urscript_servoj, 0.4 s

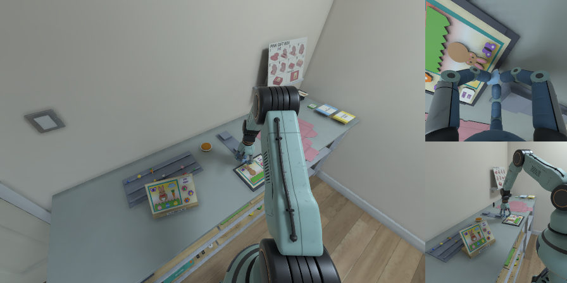R joints 36 50 90 5 37 -40, 440 -333 42, 0 0 -100, 100 -1 0, 18, tips 0 -18 132, 14 8 132, -14 9 133. Torso joints 312. Base. Camera 38 164 769, 60 -41 -68, -56 -83 0
servoj([0.6319, 0.8730, 1.5635, 0.0904, 0.6380, -0.6902])
rq_move(223)
set_thumb([0.000, -0.018, 0.132])
set_index([0.014, 0.008, 0.132])
set_middle([-0.014, 0.009, 0.133])
set_torso([0.312])
set_base([0.000, 0.000, 0.0000])

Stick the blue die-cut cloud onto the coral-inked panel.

servoj([0.7278, 0.9063, 1.5367, 0.1018, 0.6367, -0.8037])
rq_move(249)
set_thumb([0.000, -0.017, 0.132])
set_index([0.012, 0.007, 0.131])
set_middle([-0.012, 0.007, 0.131])
